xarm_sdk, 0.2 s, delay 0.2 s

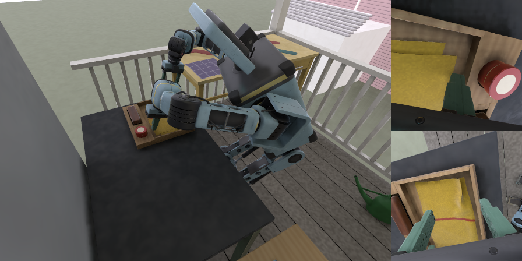R 472 -229 139, 24 10 -97, -89 -37 -26, 70. L 552 28 38, 32 13 -94, 87 35 34, 0. Base. Camera 406 784 706, -6 -73 -68, -100 7 1
right.set_servo_cartesian([471.9, -228.5, 138.6, -164.9, 0.2, -67.6])
right.set_gripper_position(544)
left.set_servo_cartesian([552.2, 28.0, 38.0, 160.1, 0.1, 111.9])
left.set_gripper_position(0)
base.move(0.0, 0.0, 0.0)

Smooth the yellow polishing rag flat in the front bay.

right.set_servo_cartesian([471.9, -228.5, 138.4, -164.9, 0.2, -67.6])
left.set_servo_cartesian([553.4, 28.7, 29.6, 160.0, 0.1, 111.9])
base.move(0.0, 0.1, 0.0)
